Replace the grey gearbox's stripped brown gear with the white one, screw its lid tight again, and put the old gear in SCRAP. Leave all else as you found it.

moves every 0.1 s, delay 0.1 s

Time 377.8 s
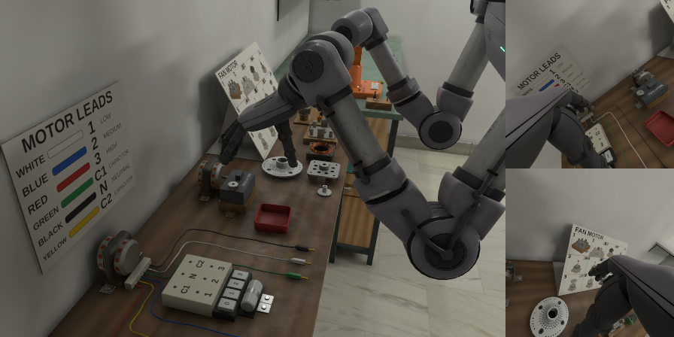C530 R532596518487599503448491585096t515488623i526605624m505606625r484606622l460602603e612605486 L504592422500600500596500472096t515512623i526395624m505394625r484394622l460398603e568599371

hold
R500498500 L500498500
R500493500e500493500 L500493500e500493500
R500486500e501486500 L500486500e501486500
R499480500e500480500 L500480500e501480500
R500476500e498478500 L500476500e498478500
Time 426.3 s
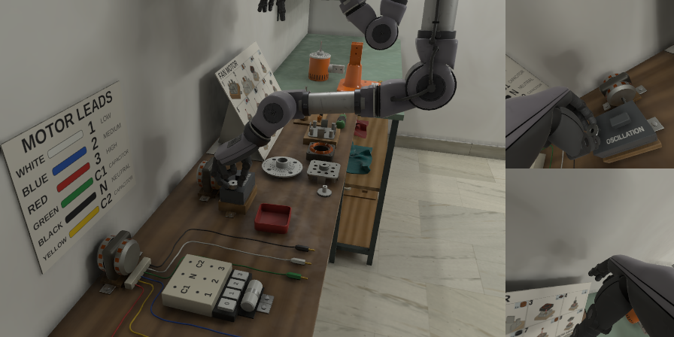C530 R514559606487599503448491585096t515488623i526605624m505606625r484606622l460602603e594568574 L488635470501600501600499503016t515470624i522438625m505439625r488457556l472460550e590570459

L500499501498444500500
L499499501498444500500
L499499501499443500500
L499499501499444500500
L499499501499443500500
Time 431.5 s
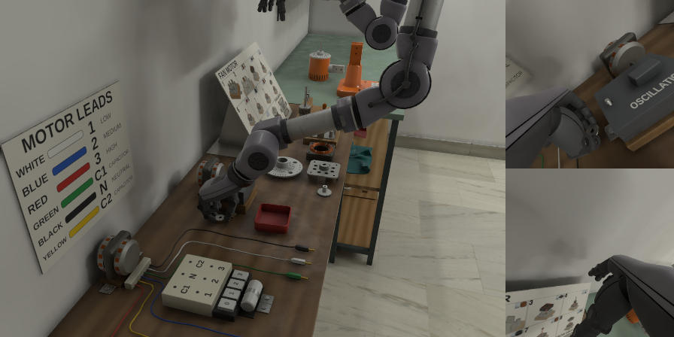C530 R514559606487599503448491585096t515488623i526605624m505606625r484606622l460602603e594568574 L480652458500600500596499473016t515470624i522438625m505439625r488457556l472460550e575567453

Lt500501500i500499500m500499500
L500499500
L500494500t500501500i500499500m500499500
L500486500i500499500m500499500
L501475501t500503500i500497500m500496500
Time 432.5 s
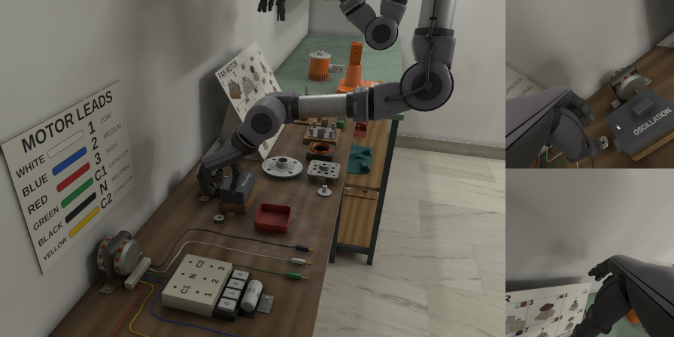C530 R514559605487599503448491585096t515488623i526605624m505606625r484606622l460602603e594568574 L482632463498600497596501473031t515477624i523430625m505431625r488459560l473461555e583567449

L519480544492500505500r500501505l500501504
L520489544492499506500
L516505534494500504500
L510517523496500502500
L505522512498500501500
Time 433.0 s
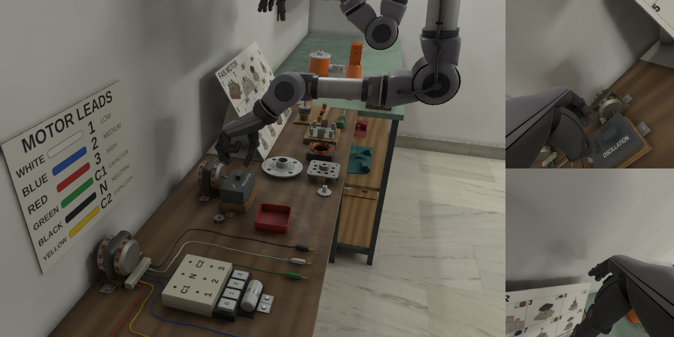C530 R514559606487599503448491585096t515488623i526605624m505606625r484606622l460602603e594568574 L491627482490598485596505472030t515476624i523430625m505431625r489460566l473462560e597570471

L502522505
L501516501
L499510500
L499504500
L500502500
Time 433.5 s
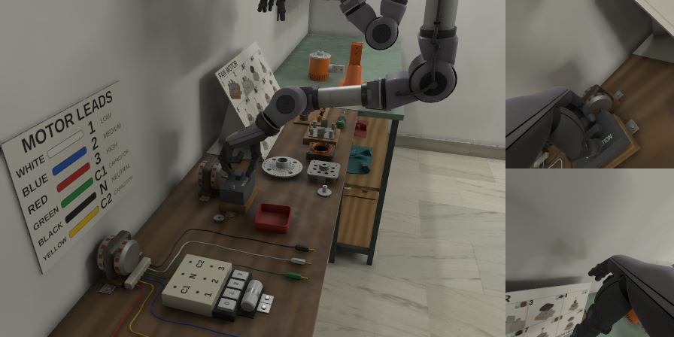C530 R514559606487599503448491585096t515488623i526605624m505606625r484606622l460602603e594568574 L491636484490598484596505473030t515476624i523430625m505431625r489460566l473462560e597570475

hold
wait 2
Lt500497500i500504500m500503500
Lt500495500i500505500m500504500
Li500505500m500504500
Lt500496500i500505500m500504500
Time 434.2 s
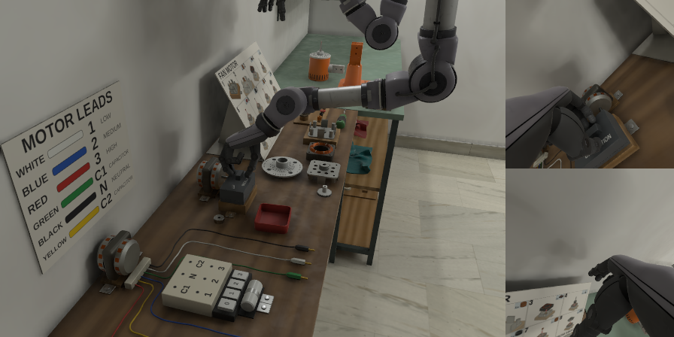C530 R514559606487599503448491585096t515488623i526605624m505606625r484606622l460602603e594568574 L491636484490598484596506473024t515472624i522434625m505434625r489460566l473462560e597570475

Lt500496500i500505500m500504500
Li500505500m500504500
Lt500496500i499505500m500505500
Lt500496500i499505500m500505500
Lt500496500m500505500
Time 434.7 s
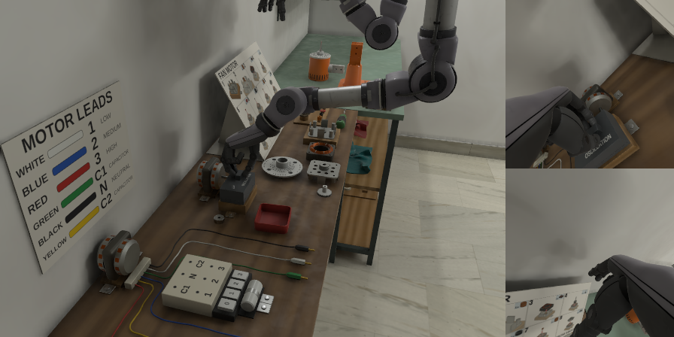C530 R514559606487599503448491585096t515488623i526605624m505606625r484606622l460602603e594568574 L491636484490598484596506473012t515468624i522440626m505440625r489460566l473462560e597570475

Lt500496499i500503499m500501499
Lt501486495i499507497m500505497r500500498l500500498
Lt502477491i499511495m500509495r500500497
L500496500t503475490i499513495m500511495l500500497
L500488500i499514495m500512495r500500497
L500477500r500500497l500500498
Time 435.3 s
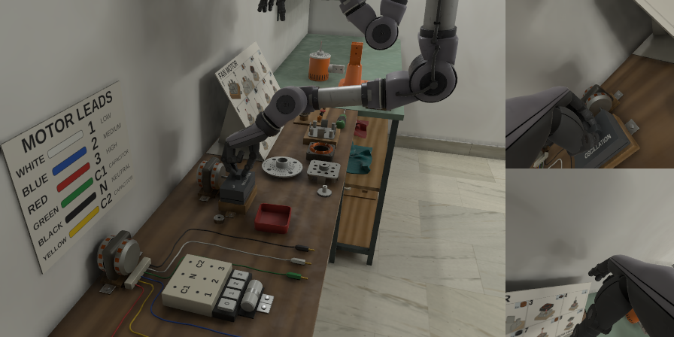C530 R514559606487599503448491585096t515488623i526605624m505606625r484606622l460602603e594568574 L491634484490598484596506472008t515465624i521442625m505442625r489460563l473462557e597570475

L500467500l500500498
L508463498t503476490r500500497l500500498
L522468494
L538484490r500499497l500499498
L548500488
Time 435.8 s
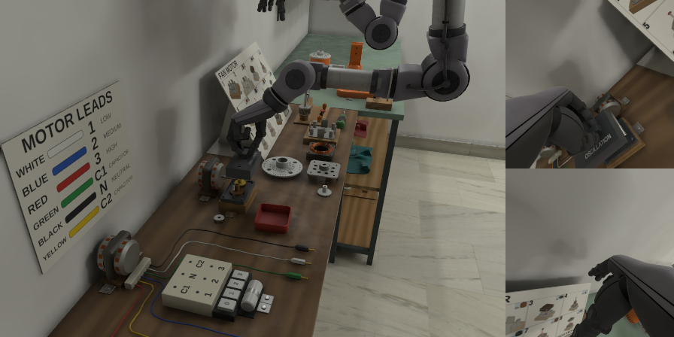C530 R514559606487599503448491585096t515488623i526605624m505606625r484606622l460602603e594568574 L497619482489598484596506473008t515465624i521442626m505442625r489460559l473462554e603569475

L553511487
L555515486r500499498l500499498
L553515486
L552516487
L544518489
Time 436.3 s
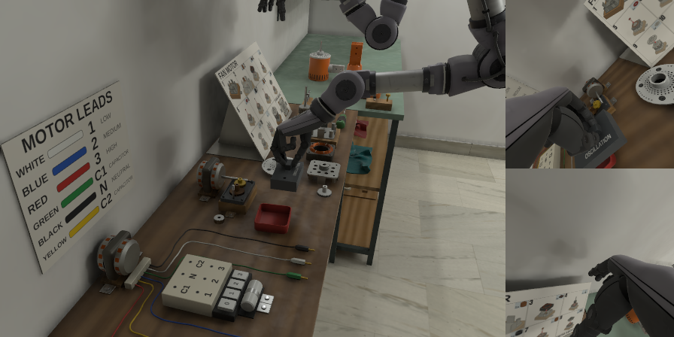C530 R514559606487599503448491585096t515488623i526605624m505606625r484606622l460602603e594568574 L525624476489598484596506473008t515465624i521442626m505442625r488458556l472460552e628560470

L532521492
L519524495
L511527497
L506527498
L502526499
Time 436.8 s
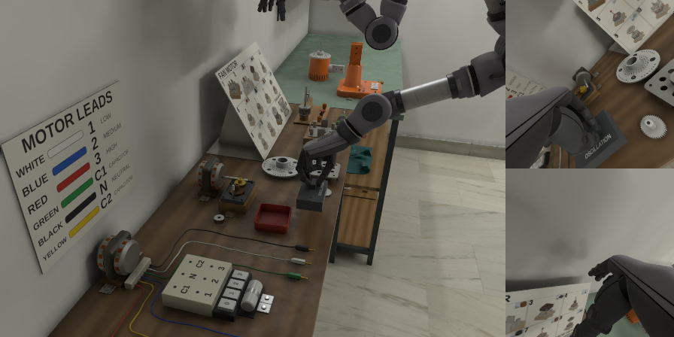C530 R514559606487599503448491585096t515488623i526605624m505606625r484606622l460602603e594568574 L538637472490598484596506473008t515465624i521442626m505442625r488458556l472460551e637554466

L500522500
L499515500
L500508500
L500503500
L500501500
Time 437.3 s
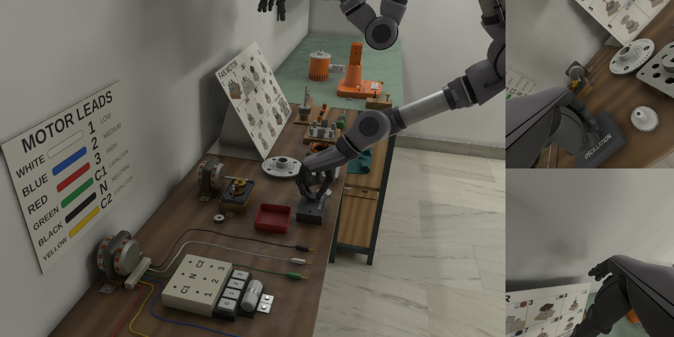C530 R514559605487599503448491585096t515488623i526605624m505606625r484606622l460602603e594568574 L538645472490598484596506473008t515465624i521442626m505442625r488458556l472460551e634557465

hold
hold
L500500500500501500500t502488496i499507497m500506497
Lt500499500i500501500m500501500
Lt500501500i500499500m500499500
L500499500i500499500
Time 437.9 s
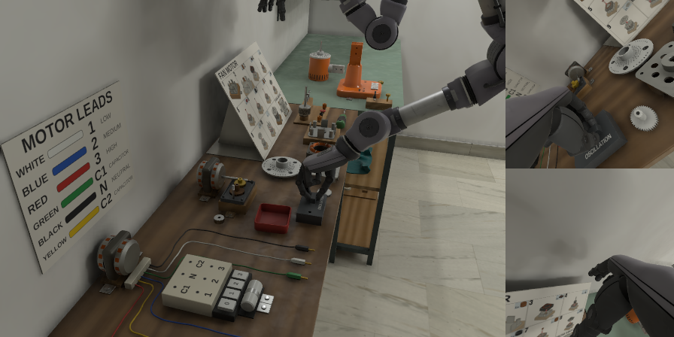C530 R514559606487599503448491585096t515488623i526605624m505606625r484606622l460602603e594568574 L538645472489598484596506472010t515466624i521442626m505442625r488458556l472460551e633557465

L500494500t500500499i500499500m500499500
L500486500i500499500m500499500
L497474501t500504500i500495500m500495500
L492467502r500501505l500501504
L478469505502499499500
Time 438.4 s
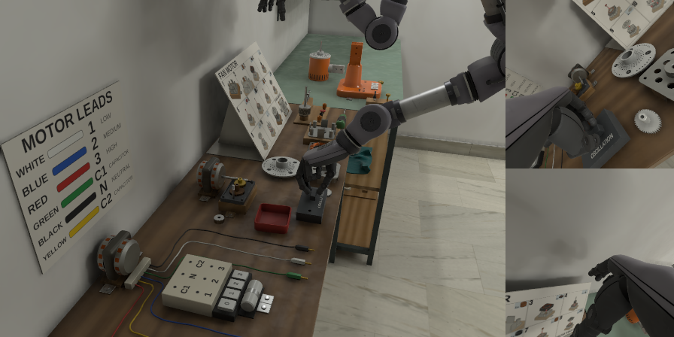C530 R514559606487599503448491585096t515488623i526605624m505606625r484606622l460602603e594568574 L537639472489598484596506472014t515468624i522439626m505439625r488458556l472460551e636555466

L464475509504499498500t500501500m500499500r500501505l500501505
L452484512505500497500r500501506l500501504
L449492513505500497500t500499500l500501504
L447496513505500497500
L448498513506500497500
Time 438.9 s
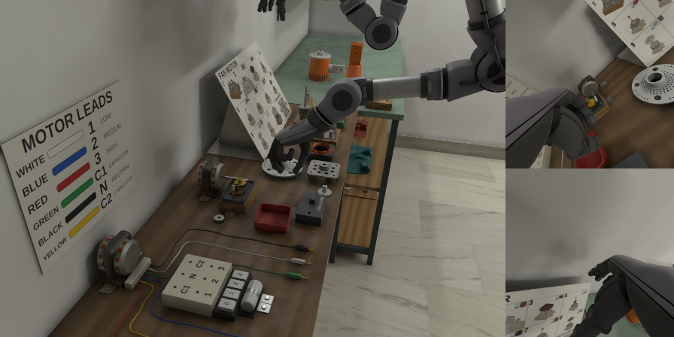C530 R514559606487599503448491585096t515488623i526605624m505606625r484606622l460602603e594568574 L519628477493599490596504473021t515471624i522435626m505435625r489460564l473462558e623563466

L449499512506500498500r500500501
L453502511505500498500
L465511509503500498500
L476520506502500499500
L489524503
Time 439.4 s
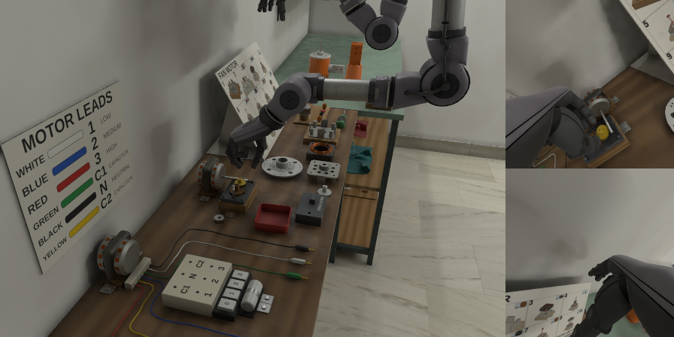C530 R514559606487599503448491585096t515488623i526605624m505606625r484606622l460602603e595568574 L495630483498600499596502473020t515470624i522435626m505435625r489460566l473462559e598570467

L497523501
L500517500
L500510500
L500504500
L500502500
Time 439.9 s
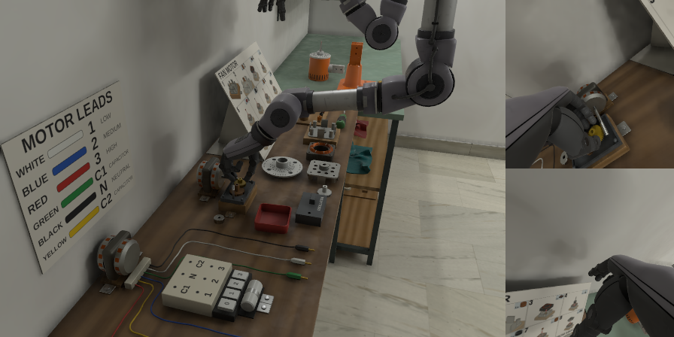C530 R514559606487599503448491585096t515488623i526605624m505606625r484606622l460602603e594568574 L492640484498600500596502473020t515470624i522435626m505435625r489460566l473462559e593571469

hold
hold
hold
Lt500497500i500505499m500504500
Lt500496500i499507499m500505500
Lt500496500m500505500
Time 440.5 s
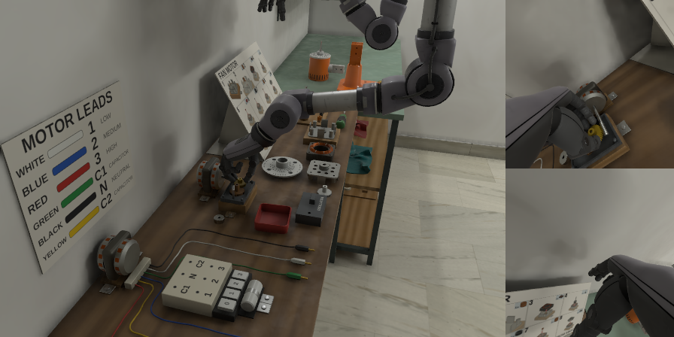C530 R514559606487599503448491585096t515488623i526605624m505606625r484606622l460602603e594568574 L491640484498600500596502473017t515469624i522438625m505437625r489460566l473462559e593571469

Lt500496500i500504500m500505500
Lt500496500i500504500m500505500
Lt500496500i500504500m500505500
Lt500501500i500504500
Lt500499500i500502500m500502499
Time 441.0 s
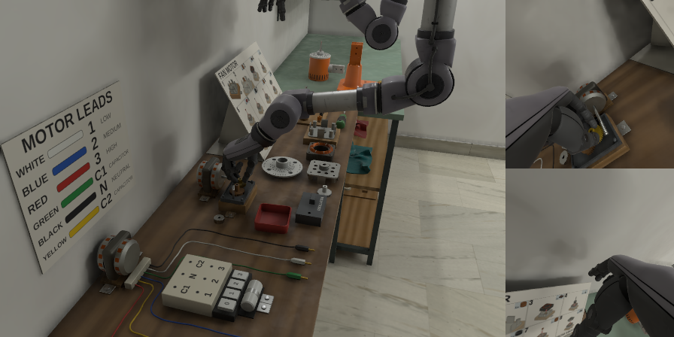C530 R514559606487599503448491585096t515488623i526605624m505606625r484606622l460602603e594568574 L491640484498600500596502473006t515465625i521444625m505444626r489460566l473462559e593571469

Lt500494498i500501499m500503498r500500499
Lt501488496i500503498m500505497r500500497l500500498
Lt501485495i500505498m500506497
Lt501487496m500507497r500500497l500500497
Lr500500497
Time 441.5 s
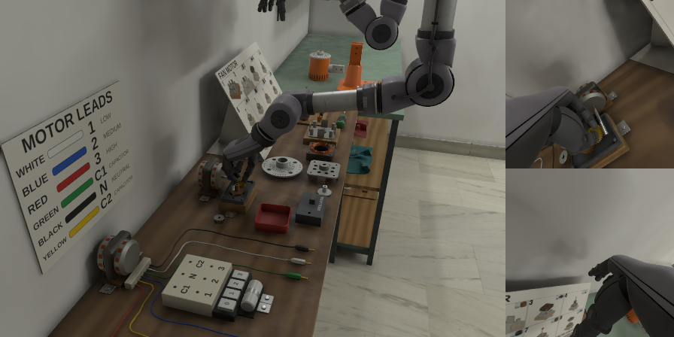C530 R514559606487599503448491585096t515488623i526605624m505606625r484606622l460602603e594568574 L492640484498600500596502473003t515463624i521446625m505444626r489460563l473462558e593571469

Ll500500498
L500499500r500500497l500500498
L500498500
L500495500m500508496r500499497l500500498
L500490500
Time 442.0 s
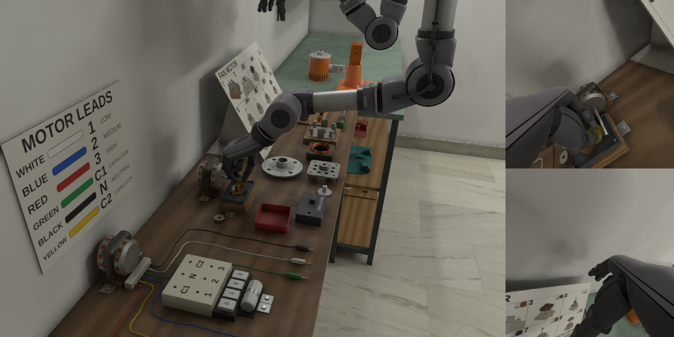C530 R514559606487599503448491585096t515488623i526605624m505606625r484606622l460602603e594568574 L492639484498600500596502473003t516463624i521446625m505444626r489460559l473462554e593571469

L500480499r500499498l500499498
L502471499
L512477496t500489496r500499498l500499498
L528497492
L540515488
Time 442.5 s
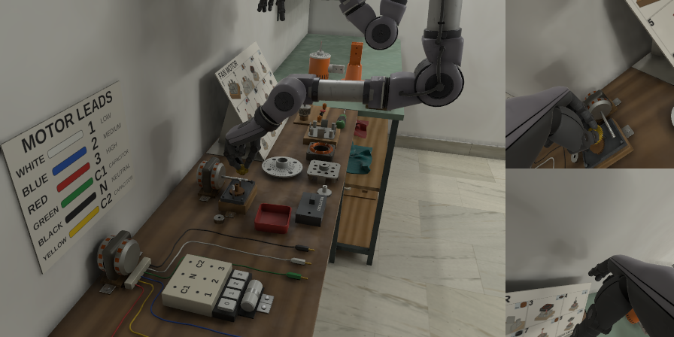C530 R514559606487599503448491585096t515488623i526605624m505606625r484606622l460602603e594568574 L497630483497600500596503473003t516463624i521446625m505444626r488458556l473461552e600569466

L543524488r500499500l500499499
L536525489
L527525492
L517524495
L508523498
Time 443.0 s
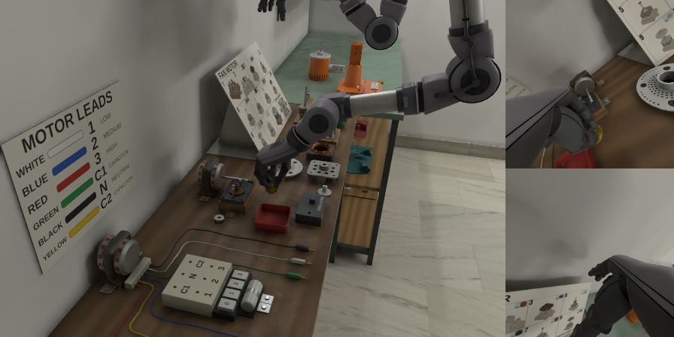C530 R514559605487599503448491585096t515488623i526605624m505606625r484606622l460602603e594568574 L514643478498600500596502473003t516463624i521446625m505444626r488457556l472460551e613566462

L503518500
L500511500
L500506500
hold
L500501500
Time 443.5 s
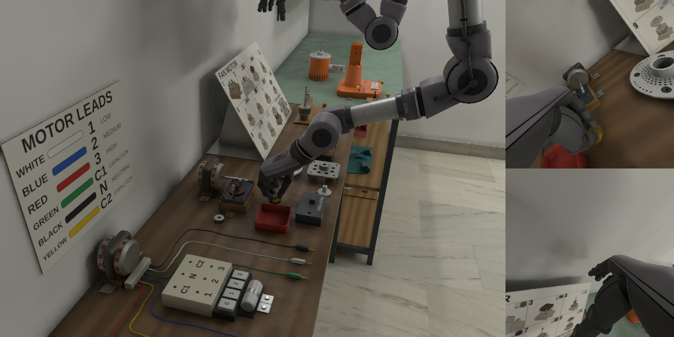C530 R514559606487599503448491585096t515488623i526605624m505606625r484606622l460602603e594568574 L514649478498600500596502473003t516463624i521446625m505444626r488457556l472460551e611567463

hold
hold
Lt499492498i500503499m500506498
Lt500497499i500501499m500502499
Lt500501500i500499500m500499500
hold
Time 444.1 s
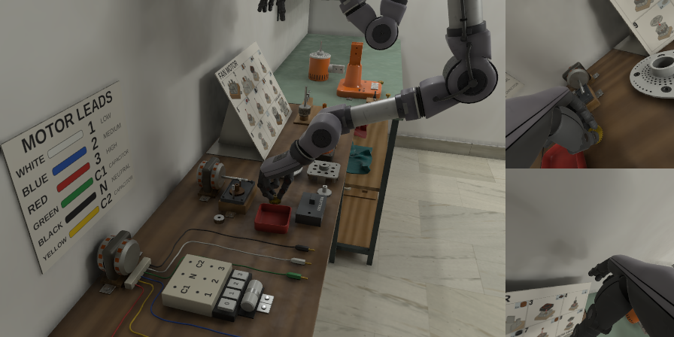C530 R514559606487599503448491585096t515488623i526605624m505606625r484606622l460602603e594568574 L514649478498600500596502473004t515464624i521446625m505443626r488457556l472460551e611567463

Lm500499500
L500499500t500501500i500499500
L500494500t500503500i500496500m500497500
L500486500t500507500i501490500m500492499r500501503l500501502
L496476499r500502506l500501504
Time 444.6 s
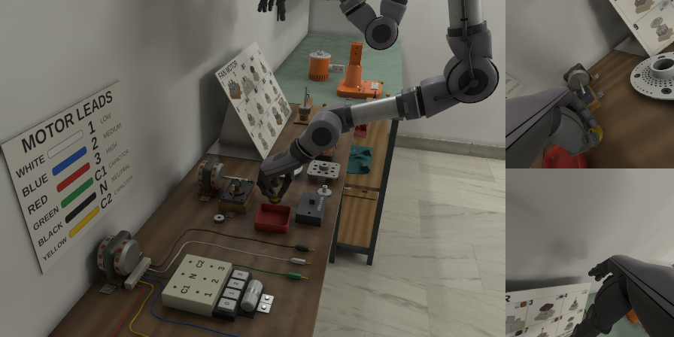C530 R514559606487599503448491585096t515488623i526605624m505606625r484606622l460602603e594568574 L514647478498600500596502473009t515466624i521443625m505441626r488457556l472460551e611567463

L491468500500501500500t500504500m500495499r500503507l500501505
L484470501496504503500t500501500m500499500r500502506l500501505
L479478502491508506500r500501504l500501504
L473486503489510507500l500501503
L468490503488511508500r500500502l500500502
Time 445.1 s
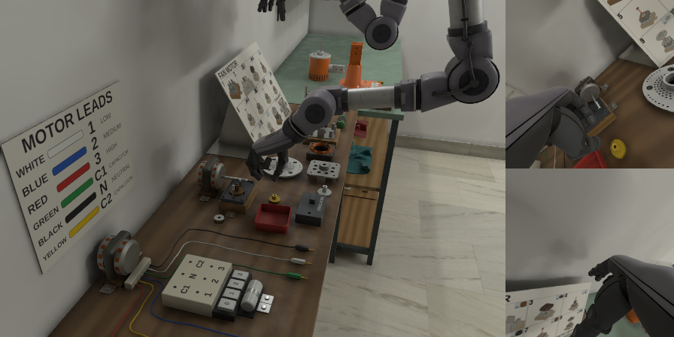C530 R514559606487599503448491585096t515488623i526605624m505606625r484606622l460602603e594568574 L505633478491599491593505463021t515471624i522435625m505435625r489460565l473462558e609567463

L467494502487511508500
L469498503488510508500l500500501
L475506502491508506500
L484515501494505504500
L493521500
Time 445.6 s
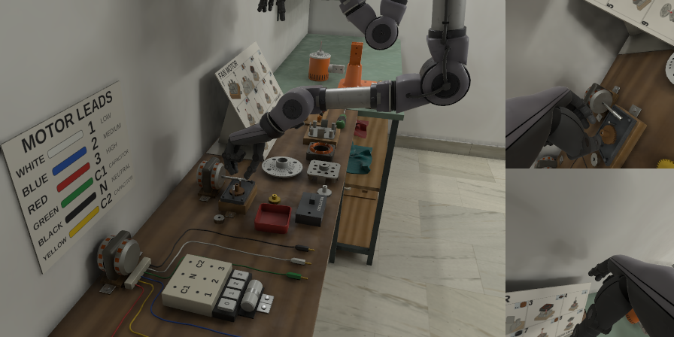C530 R514559606487599503448491585096t515488623i526605624m505606625r484606622l460602603e594568574 L491634478477594475585507448021t515471624i522435625m505435625r489460566l473462559e599570468

L498522501
L500517500
L500509500
L500504500
L500502500
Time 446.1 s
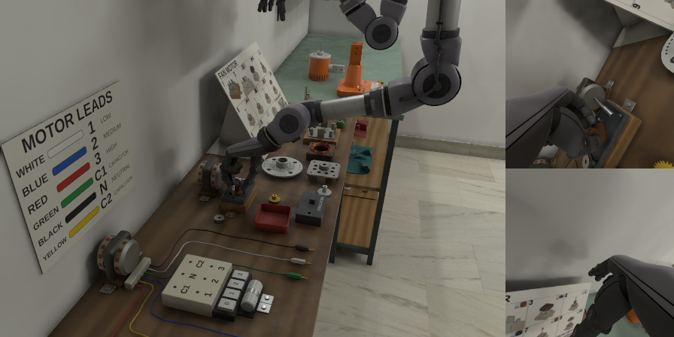C530 R514559605487599503448491585096t515488623i526605624m505606625r484606622l460602603e594568574 L490641478476594475585508448021t515471624i522435625m505435625r489460566l473462560e596570469

hold
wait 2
Lt500497500i500502500m500503500
Lt500496500i500503500m500505500
Lt500496500
Lt500496500i500503500m500505500
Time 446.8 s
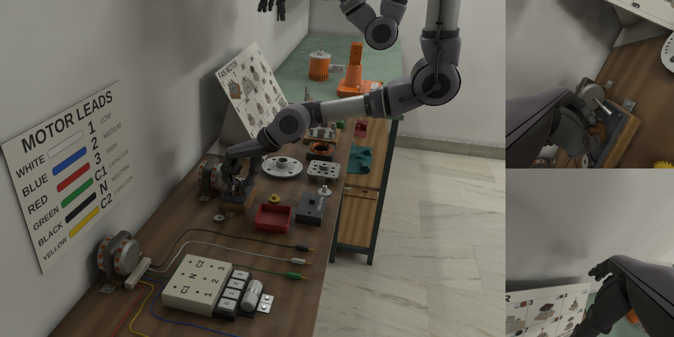C530 R514559606487599503448491585096t515488623i526605624m505606625r484606622l460602603e594568574 L490642478476594475585508448016t515469624i522437625m505438625r489460566l473462560e596570469

Lt500496500i500503500m500505500
Li500503500m500505500
Lt500496500i500504500m500505500
Lt500501500m500501500
Li500504501
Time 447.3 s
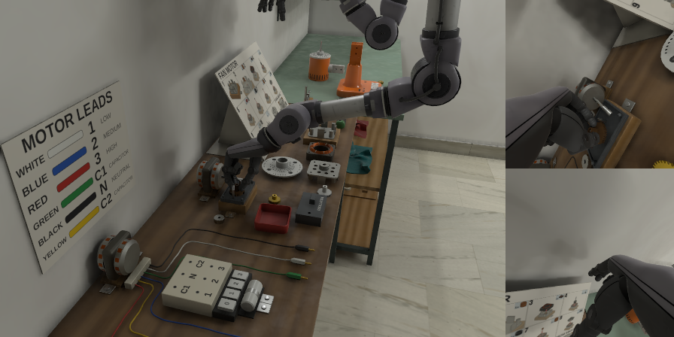C530 R514559606487599503448491585096t515488623i526605624m505606625r484606622l460602603e594568574 L490642478476594475585508448007t515465625i521442625m505444626r489460566l473462560e596570469

Li500504500
Li500505500
Lt500498499i500502499m500501499
Lt500493499i500503499m500503499r500500499l500500499
Lr500500497l500500497
L501496500t501492498i500504498m500504498
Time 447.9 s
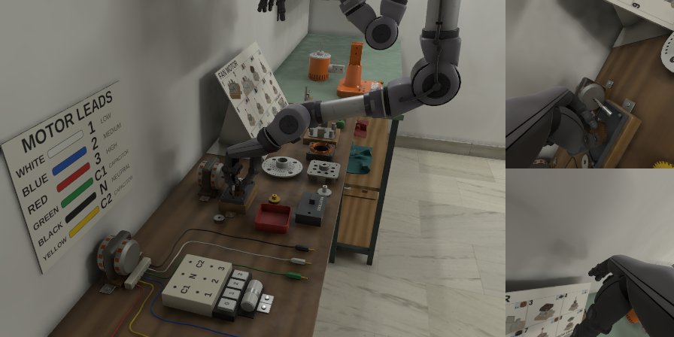C530 R514559606487599503448491585096t515488623i526605624m505606625r484606622l460602603e594568574 L490642478476594475585508448006t515466624i521445625m505444625r489460566l473462559e596570469

L500489500t501492497i500505498r500500497
L500479500t501492497m500505498r500500497l500500498
L501468499r500500497l500500498
L507466493r500500497l500500498
L517471484r500500497l500500498
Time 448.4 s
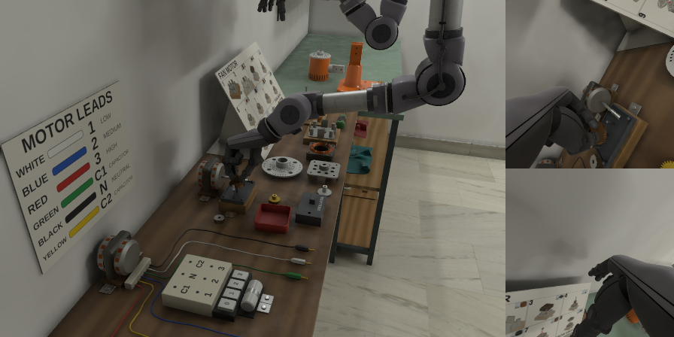C530 R514559606487599503448491585096t515488623i526605624m505606625r484606622l460602603e594568574 L490634478476594475585508448004t515464624i521445625m505445625r489460561l473462555e599570468

L528486474t500491497i500505498l500499498
L536503467t501490497i500506498m500505498r500499498l500499498
L537516465t500491497m500504498r500499498l500499498
L536522467t500493498i500505499
L527523475r500499499l500499499
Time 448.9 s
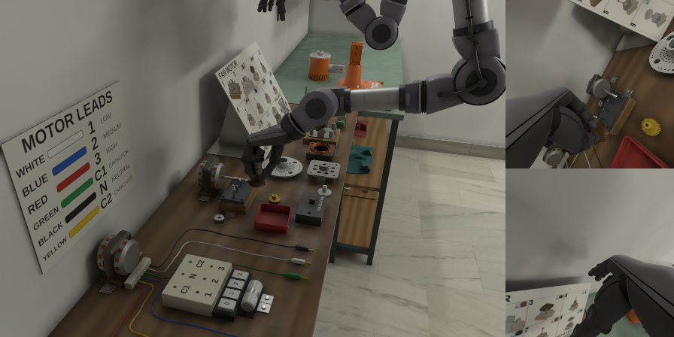C530 R514559605487599503448491585096t515488623i526605624m505606625r484606622l460602603e594568574 L507630463476594475585508448004t515464624i521445625m505445625r488459557l473461552e615562450

L517525484l500499499
L508521493
L503514498t501492498r500498499l500499499
L500507499
L499503500
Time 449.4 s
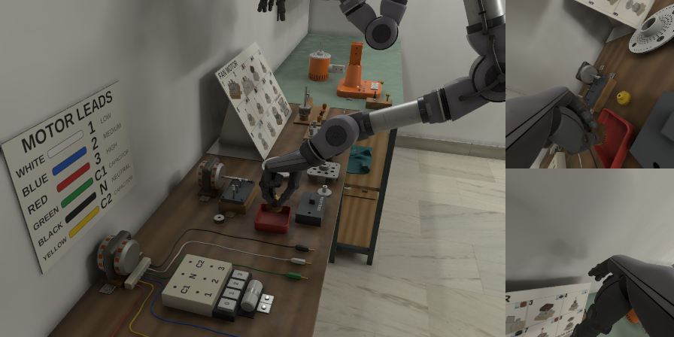C530 R514559606487599503448491585096t515488623i526605624m505606625r484606622l460602603e594568574 L513640457476594475585508448004t515465624i521446625m505446625r488458556l472460551e617561448

L500501500
hold
hold
hold
L500506500
